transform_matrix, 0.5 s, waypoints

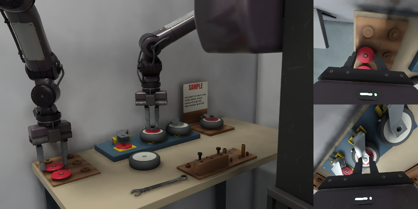R 488 80 922, 0 -1 -100, -50 -86 0, 19. L 427 434 867, 0 0 -100, 17 -99 0, 55. Base. Camera -447 506 1202, 88 -42 -20, -44 -90 -3
right matrix: 0.864 -0.504 0.001 0.488 -0.504 -0.864 -0.006 0.080 0.004 0.005 -1.000 0.922; gripper: 0.019
left matrix: 0.985 0.172 0.000 0.427 0.172 -0.985 -0.004 0.434 -0.001 0.004 -1.000 0.867; gripper: 0.055
base: 0.000 0.000 0.000

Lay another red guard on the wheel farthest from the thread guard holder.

right matrix: 0.811 0.585 -0.001 0.488 0.585 -0.811 0.003 0.080 0.001 -0.003 -1.000 0.922
left matrix: 0.985 0.171 0.000 0.427 0.171 -0.985 -0.004 0.434 -0.001 0.004 -1.000 0.867; gripper: 0.050
